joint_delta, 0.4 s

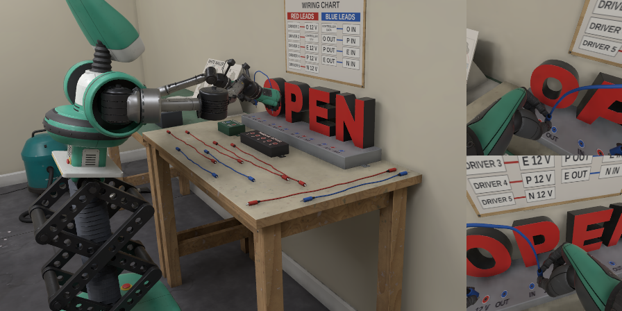R joints 95 12 -84 65 37 -52 112, 756 54 134, 38 57 -73, 86 -50 7, 1, tips 14 36 124, 16 58 125, 7 45 65, -10 43 57, -21 41 52. L joints 73 40 -50 81 38 -55 90, 754 206 132, 45 -55 -71, -77 -63 0, 0, tips 14 -36 125, 16 -58 126, 7 -44 65, -10 -43 57, -22 -41 52. Torso joints 176. Base. Camera -242 -1660 578, 40 86 -31, 89 -44 -6

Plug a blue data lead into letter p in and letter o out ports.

R492430497397502523475499t501505499i500495498m500500500r500500500l500500500 L520445493418524496474499t502492498i501509497m500500500r500501501l500500500 B500500500
